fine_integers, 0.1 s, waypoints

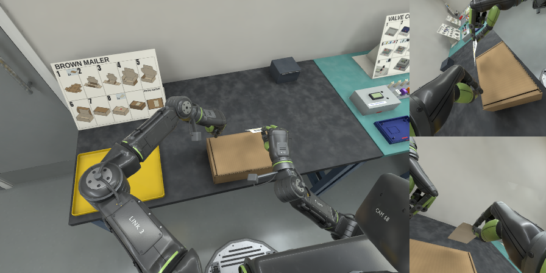R 476 -55 210, 81 -1 -58, 57 -17 80, 0, tips 16 41 123, 17 51 125, 6 45 63, -10 43 56, -22 42 51. L 526 103 157, 1 -8 -100, -16 98 -8, 0, tips 8 -47 122, 18 -44 123, 6 -45 63, -10 -43 56, -22 -42 51. Base. Camera 84 218 848, 54 -9 -84, -17 -98 -1
47643,-5450,21016,18123,15171,9144,0,1560,4103,12323,1694,5121,12477,637,4529,6266,-997,4319,5574,-2183,4176,5123,52551,10288,15734,-2543,31262,-1287,0,778,-4745,12183,1803,-4405,12308,646,-4497,6280,-999,-4322,5573,-2188,-4188,5060,0,0,0

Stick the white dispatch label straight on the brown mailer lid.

47326,-132,19443,18200,14944,8908,0,1889,5219,11914,1890,3955,11984,634,4494,6308,-1009,4348,5552,-2145,4174,5123,52515,10409,15756,-2703,31173,-1407,51,1619,-5654,11876,1910,-3634,11952,648,-4485,6342,-1012,-4348,5560,-2135,-4145,5119,13,21,-4
